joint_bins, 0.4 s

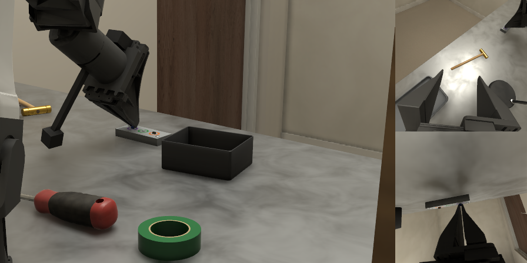R joints 39 17 121 -6 114 21, 446 -60 25, 78 10 -62, -13 99 0, 4. L joints -33 -10 137 34 43 106, 369 315 118, 58 -50 -65, -72 -68 -12, 75. Camera -179 -813 291, 69 67 -28, 70 -71 2

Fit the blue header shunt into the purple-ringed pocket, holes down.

128 128 128 128 128 128 64 128 128 128 128 128 128 255
